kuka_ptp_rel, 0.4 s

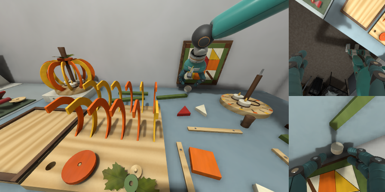R joints 87 79 -99 95 64 -59 15, 533 -473 48, 32 -35 -88, 82 56 7, 46, tips 0 -32 146, 12 31 147, -12 31 146. L joints 107 110 -70 124 -61 101 -49, 299 370 316, 0 0 -100, 0 -100 0, 126, tips 0 75 145, 12 -74 147, -12 -74 147. Torso joints 475. Base. Head -25 29. Camera 190 -39 234, 79 -37 -48, -43 -90 0

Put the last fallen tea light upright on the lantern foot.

R: PTP_REL {A1 -0.73, A2 -0.76, A3 -0.08, A4 -1.59, A5 -0.40, A6 0.97, A7 -0.42}
R: GRIP(46.4)
L: PTP_REL {A1 -0.01, A2 -0.05, A3 -0.01, A4 -0.01, A5 -0.01, A6 0.00, A7 0.03}
